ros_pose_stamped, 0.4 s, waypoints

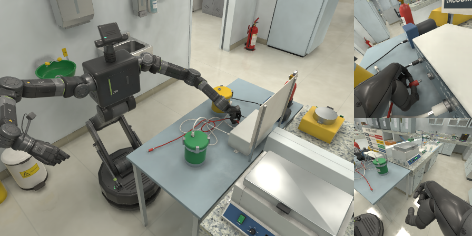R 400 -471 310, -18 49 -85, 94 34 0, 15, tips 18 26 107, 17 68 108, 6 44 75, -10 40 66, -21 39 59. L 573 534 28, 31 3 -95, 10 -100 0, 2, tips 19 -35 105, 18 -58 108, 7 -45 62, -10 -44 55, -22 -42 50. Base. Camera 1262 -587 1126, -58 50 -64, 66 75 0
right_pose: {position: {x: 0.3996, y: -0.4715, z: 0.3102}, orientation: {x: -0.552, y: -0.787, z: -0.156, w: 0.225}}
right_gripper: {position: 0.0152}
right_thumb: {thumb_x: 0.0175, thumb_y: 0.0259, thumb_z: 0.1067}
right_index: {index_x: 0.0172, index_y: 0.0685, index_z: 0.1082}
right_middle: {middle_x: 0.0064, middle_y: 0.0436, middle_z: 0.0748}
right_ring: {ring_x: -0.0098, ring_y: 0.0401, ring_z: 0.0662}
right_little: {little_x: -0.0213, little_y: 0.0390, little_z: 0.0594}
left_pose: {position: {x: 0.5725, y: 0.5338, z: 0.0279}, orientation: {x: -0.986, y: -0.050, z: -0.156, w: 0.005}}
left_gripper: {position: 0.0015}
left_thumb: {thumb_x: 0.0188, thumb_y: -0.0347, thumb_z: 0.1053}
left_index: {index_x: 0.0184, index_y: -0.0575, index_z: 0.1079}
left_middle: {middle_x: 0.0066, middle_y: -0.0448, middle_z: 0.0624}
left_ring: {ring_x: -0.0098, ring_y: -0.0436, ring_z: 0.0552}
left_little: {little_x: -0.0217, little_y: -0.0418, little_z: 0.0502}
base: {forward: 0.0000, left: 0.0000, turn_left: 0.000}

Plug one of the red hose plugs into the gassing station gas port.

right_pose: {position: {x: 0.3994, y: -0.4714, z: 0.3102}, orientation: {x: -0.552, y: -0.788, z: -0.156, w: 0.225}}
right_gripper: {position: 0.0153}
right_thumb: {thumb_x: 0.0174, thumb_y: 0.0261, thumb_z: 0.1066}
right_index: {index_x: 0.0172, index_y: 0.0684, index_z: 0.1082}
right_middle: {middle_x: 0.0064, middle_y: 0.0436, middle_z: 0.0747}
right_ring: {ring_x: -0.0098, ring_y: 0.0401, ring_z: 0.0660}
right_little: {little_x: -0.0207, little_y: 0.0391, little_z: 0.0591}
left_pose: {position: {x: 0.5746, y: 0.5343, z: 0.0268}, orientation: {x: -0.986, y: -0.049, z: -0.159, w: 0.007}}
left_gripper: {position: 0.0000}
left_thumb: {thumb_x: 0.0195, thumb_y: -0.0486, thumb_z: 0.0984}
left_index: {index_x: 0.0214, index_y: -0.0415, index_z: 0.0969}
left_ring: {ring_x: -0.0097, ring_y: -0.0431, ring_z: 0.0553}
left_little: {little_x: -0.0214, little_y: -0.0418, little_z: 0.0503}
base: {forward: 0.0000, left: -0.0002, turn_left: 0.000}
